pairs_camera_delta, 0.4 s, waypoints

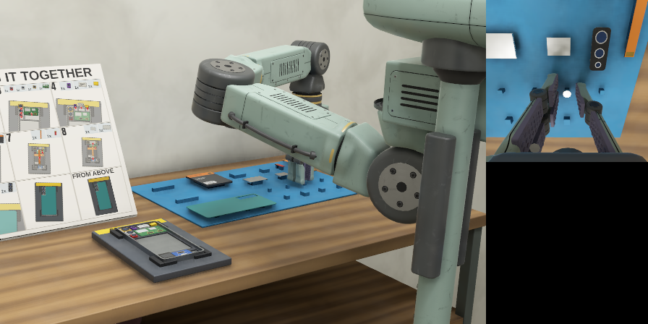R 128 23 1661, -3 97 26, 80 -13 59, 23. Base. Camera 477, 3 -97 -26

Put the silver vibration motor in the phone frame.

position x=+0 y=+0 z=+0 grip=-14 | base forward=+0 left=+0 turn_left=+0.0
